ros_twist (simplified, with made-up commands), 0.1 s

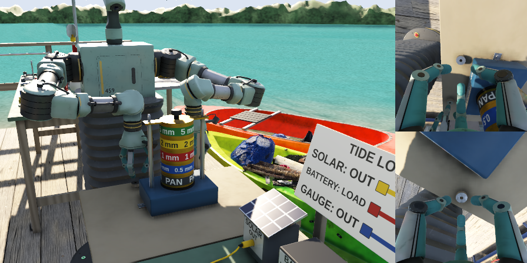R 353 -13 61, 0 0 -100, 6 -100 0, 44, tips 0 -30 147, 26 15 146, -26 15 146. L 380 193 100, 0 1 -100, 81 59 1, 44, tips 0 30 147, 26 -15 146, -26 -15 147. Base. Camera 1502 -247 579, -88 36 -31, 38 93 0

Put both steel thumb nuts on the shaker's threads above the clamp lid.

right_twist: {linear: {x: 0.000, y: 0.000, z: 0.000}, angular: {x: 0.00, y: 0.00, z: 0.00}}
right_gripper: {position: 0.044}
right_thumb: {thumb_x: 0.000, thumb_y: 0.000, thumb_z: 0.000}
right_index: {index_x: 0.000, index_y: 0.000, index_z: 0.000}
right_middle: {middle_x: 0.000, middle_y: 0.000, middle_z: 0.000}
left_twist: {linear: {x: -0.003, y: 0.003, z: -0.098}, angular: {x: -0.01, y: 0.02, z: 0.12}}
left_gripper: {position: 0.043}
left_thumb: {thumb_x: 0.000, thumb_y: 0.000, thumb_z: 0.000}
left_index: {index_x: 0.000, index_y: 0.000, index_z: 0.000}
left_middle: {middle_x: 0.000, middle_y: 0.000, middle_z: 0.000}
cmd_vel: {linear: {x: 0.000, y: 0.000}, angular: {z: 0.00}}
